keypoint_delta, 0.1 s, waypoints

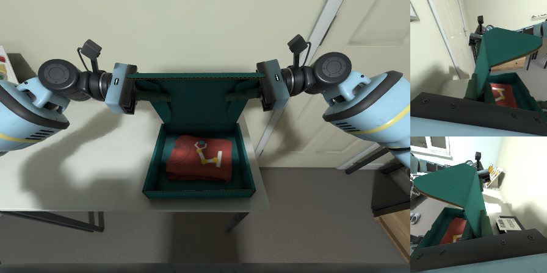R 63 190 313, -97 23 1, -7 -37 93, 11. L -99 191 312, 98 20 9, 0 38 -93, 9. Base. Head 0 49. Camera 424, 0 75 66, 100 0 0

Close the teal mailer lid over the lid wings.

R501502497499496510501499502 L499500501499499501500503493 B500500500 E497500
